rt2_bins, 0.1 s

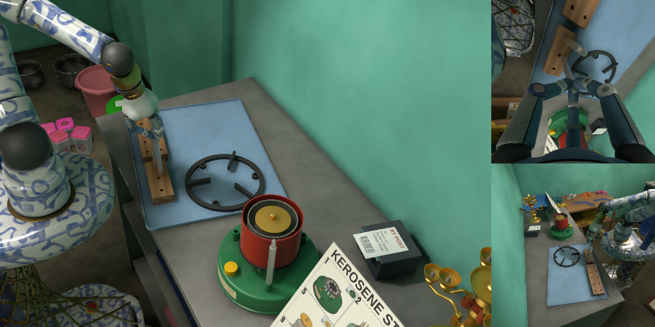R 355 97 201, 25 9 -96, 97 -4 25, 4, tips 0 -9 146, 8 4 146, -9 6 146. Base. Camera 284 -960 1052, 22 70 -68, 96 -26 4

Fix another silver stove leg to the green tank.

0 138 120 135 128 128 123 255 128 128 128 128 128 128 128 128 128 128 128 128
